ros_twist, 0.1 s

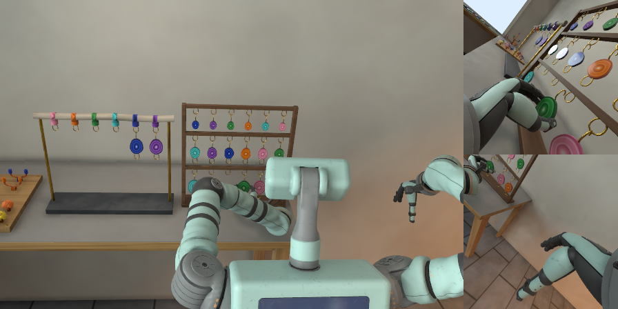R 386 -359 1024, 0 0 -100, 100 0 0, 81, tips 13 -10 103, 18 89 104, 3 90 105. L 689 62 900, 100 -1 0, -1 -100 0, 39, tips 13 -13 104, 18 -65 105, 4 -64 105. Base. Camera -585 250 1707, 88 -10 -47, -8 -100 6

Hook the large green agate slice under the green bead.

right_twist: {linear: {x: 0.000, y: 0.000, z: 0.000}, angular: {x: 0.00, y: 0.00, z: 0.00}}
right_gripper: {position: 0.081}
right_thumb: {thumb_x: 0.000, thumb_y: 0.000, thumb_z: 0.000}
right_index: {index_x: 0.000, index_y: 0.000, index_z: 0.000}
right_middle: {middle_x: 0.000, middle_y: 0.000, middle_z: 0.000}
left_twist: {linear: {x: -0.042, y: 0.117, z: 0.039}, angular: {x: 0.00, y: 0.00, z: 0.00}}
left_gripper: {position: 0.024}
left_thumb: {thumb_x: 0.000, thumb_y: 0.000, thumb_z: 0.000}
left_index: {index_x: 0.000, index_y: 0.000, index_z: 0.000}
left_middle: {middle_x: 0.000, middle_y: 0.000, middle_z: 0.000}
cmd_vel: {linear: {x: 0.000, y: 0.000}, angular: {z: 0.00}}
